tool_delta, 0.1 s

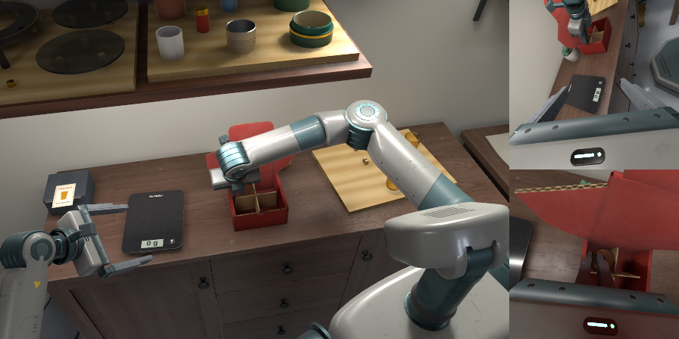R -58 905 786, -1 91 40, 98 -7 17, 13. L -294 782 548, 45 66 60, 49 38 -78, 128. Base. Camera 961, -1 72 70, 100 1 0

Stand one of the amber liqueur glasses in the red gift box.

R499500501 L500500500500500500500
